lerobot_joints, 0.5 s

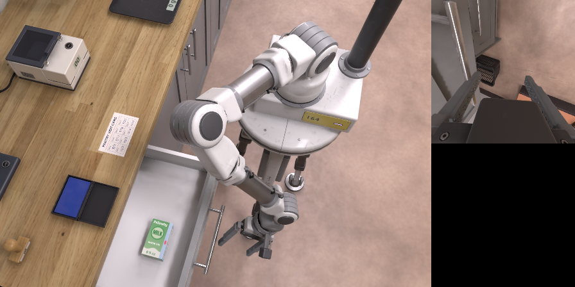R joints 36 74 42 125 54 -66 98, 436 -57 779, 32 -37 -87, 0 92 -39, 80. Torso joints 357. Camera 672 -64 1952, -41 -10 -91, -26 97 1
{"j1.pos": 35.7, "j2.pos": 73.8, "j3.pos": 42.5, "j4.pos": 124.8, "j5.pos": 53.9, "j6.pos": -66.3, "j7.pos": 97.7, "grip.pos": 100, "t1.pos": 357.1}

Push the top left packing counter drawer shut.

{"j1.pos": 35.8, "j2.pos": 74.8, "j3.pos": 41.4, "j4.pos": 123.7, "j5.pos": 53.1, "j6.pos": -65.6, "j7.pos": 97.5, "grip.pos": 100, "t1.pos": 357.1}
